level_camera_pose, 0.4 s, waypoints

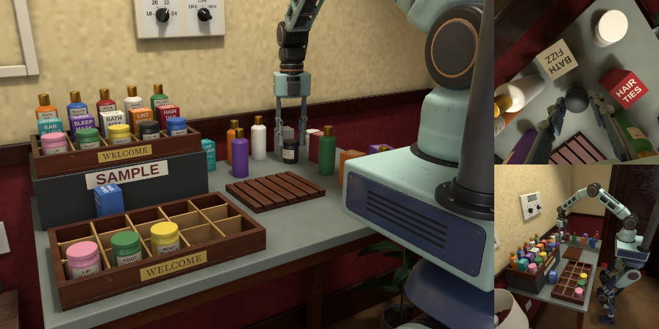R 117 319 1125, 0 100 0, 100 0 6, 44. Base. Camera 1192, -1 33 94, 100 2 0
R529580531500600500600500506044 B500500500

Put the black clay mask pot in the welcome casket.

R517565503501600500595499530040
